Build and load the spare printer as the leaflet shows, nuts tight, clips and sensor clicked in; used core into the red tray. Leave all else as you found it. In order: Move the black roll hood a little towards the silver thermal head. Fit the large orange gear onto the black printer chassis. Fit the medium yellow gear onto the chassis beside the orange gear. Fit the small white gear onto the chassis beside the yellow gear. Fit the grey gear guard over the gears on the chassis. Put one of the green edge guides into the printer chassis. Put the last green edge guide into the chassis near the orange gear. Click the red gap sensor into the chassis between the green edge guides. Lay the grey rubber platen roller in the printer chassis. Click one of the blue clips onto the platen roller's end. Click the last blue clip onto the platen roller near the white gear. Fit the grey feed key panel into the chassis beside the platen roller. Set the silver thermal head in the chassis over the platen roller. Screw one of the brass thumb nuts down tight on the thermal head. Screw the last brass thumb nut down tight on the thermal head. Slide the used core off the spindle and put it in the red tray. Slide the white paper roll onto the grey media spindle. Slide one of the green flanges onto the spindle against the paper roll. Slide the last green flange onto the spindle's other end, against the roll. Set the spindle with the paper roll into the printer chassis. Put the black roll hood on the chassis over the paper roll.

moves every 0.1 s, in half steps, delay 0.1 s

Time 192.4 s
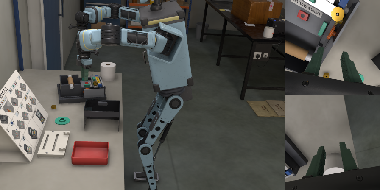C526 R412697806500600501500499600030e461640865 L429706706500600500559500419036e470622648

L476502481500414500500e498500501
L474500482500416500500e497496505
L473498481500416500500
L474498482498414501500
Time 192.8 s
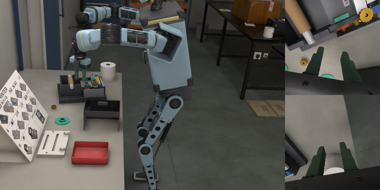C526 R412697806500600501500499600030e461640865 L423706702500600500596500470036e470621648

L474502482498414501500
L473500484500414500500e496516498
L474500482500414500500e496512501
L476502481500414500500
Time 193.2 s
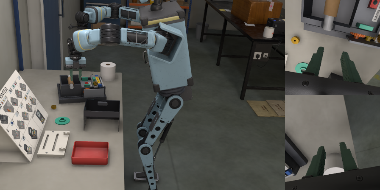C526 R412697806500600501500499600030e461640865 L417705698500600500594500534036e469622649

L472498482500414500500
L474502482500414500500
L474500482498414501500
L474500482498414501500
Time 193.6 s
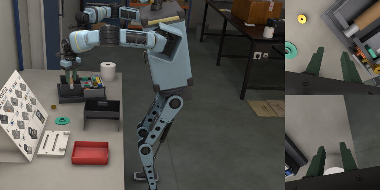C526 R412697806500600501500499600030e461640865 L412706694500600500554500584036e468623650

L474502482500414500500
L474504482500414500500
L474504482500416500500
L474506482500416500500
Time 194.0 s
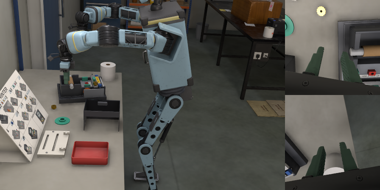C526 R412697806500600501500499600030e461640865 L405706689500600500485500599036e466625652

L474508482498414501500e492518506
L474510482498414501500
L474512482500414500500
L476516484500414500500
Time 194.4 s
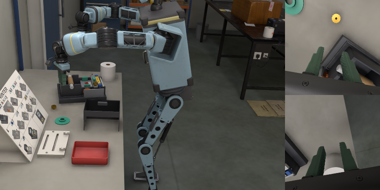C526 R412697806500600501500499600030e461640865 L401708686500600500434500575036e465628653

L476518484498414501500
L476522484498414501500
L476528484500414500500
L476538484500414500500
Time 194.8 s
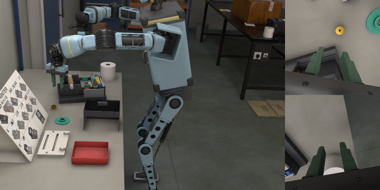C526 R412697806500600501500499600030e461640865 L395712682500600500402500520036e463632656

L479548484500416500500
L481562487498426501500
L485564489498438501500
L493542495498464501500
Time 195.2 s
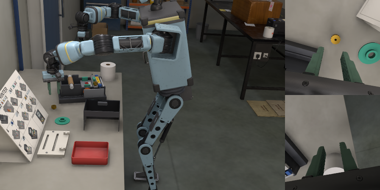C526 R412697806500600501500499600030e461640865 L391722679501600500408501460036e460640661

L496514498
L500500500501498502500
hold
L500500500
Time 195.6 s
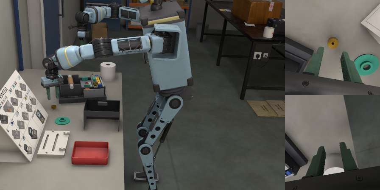C526 R412697806500600501500499600030e461640865 L390727678500600500416500445036e459644663

L499504498500502500506
L500522497
L502542496
L500548497
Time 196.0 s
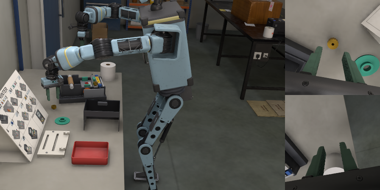C526 R412697806500600501500499600030e461640865 L390729678500600500416500446042e459645663

L500542497
L499532498
L500526500
L501516502
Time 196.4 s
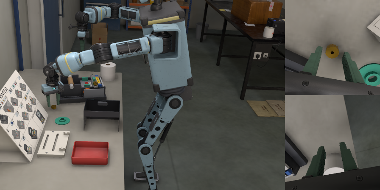C526 R412697806500600501500499600030e461640865 L390738677500600500416500446042e459652666

hold
hold
L500502500497500500460
L499502498497500500460
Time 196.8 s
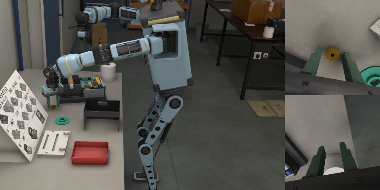C526 R412697806500600501500499600030e461640865 L390740677500600500416500446042e459654667

L500502500500500500466
hold
hold
L500496500
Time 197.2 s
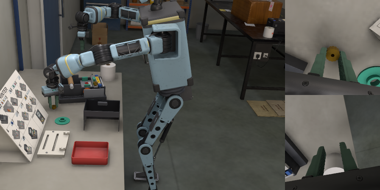C526 R412697806500600501500499600030e461640865 L390741677500600500416500446025e459654667

L500466500e498468488
L501430502e502442477
L504402505500504500500e507428471
L508392512500508500500e509426471
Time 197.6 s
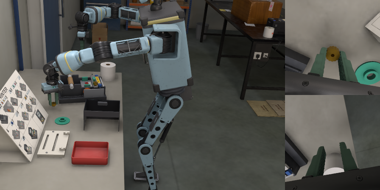C526 R412697806500600501500499600030e461640865 L390733677500600499416500446025e459647664

L517396530499512498500e510426475
L529408549500516497500e514430483
L544434570500522497500
L553460586500526500500
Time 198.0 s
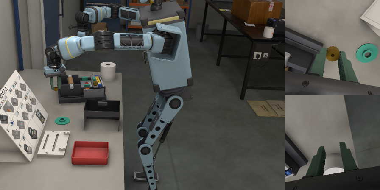C526 R412697806501600501500499600030e461640865 L394712684500600499411500454025e461632659

L560486596500530500500
L560494598502530499500e497476515
L559498600502530499500e492478528
L560500598500528500500e489484533
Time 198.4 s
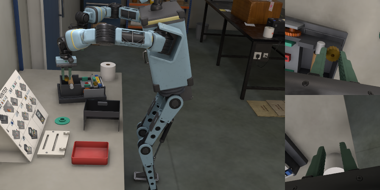C526 R412697806500600501500499600030e461640865 L406706704500600499404500474025e462624660

L559498600500528500500e487486540
L560502598500530497500e485490547
L560500598502530499500e486490551
L560500598500528500500
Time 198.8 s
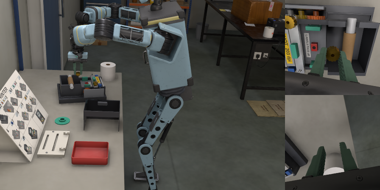C526 R412697806500600501500499600030e461640865 L419706725500600499400500495025e460621669

L558504595500528500500
L554514588502526499500
L539528564502520499500
L524542537500512500500e490520538
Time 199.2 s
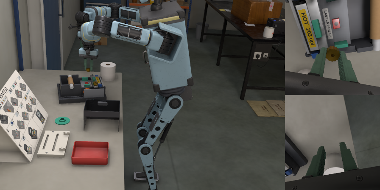C526 R412697806500600501500499600030e461640865 L431707746500600499401500516025e457621681

L510530515e494512521
L501510504e500504506
L500500500
hold
